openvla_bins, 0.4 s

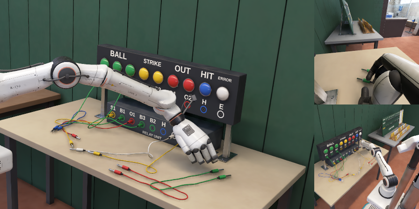R 209 219 1706, 41 76 51, 42 33 -84, 11, tips 25 43 155, 25 90 157, 9 62 105, -14 57 94, -31 56 85. Base. Camera 755, 7 -95 -30

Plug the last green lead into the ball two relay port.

137 143 117 123 119 129 21 128 128 128 128 128 128 128 128 128 128 128 128 128 128 128 128 128 128
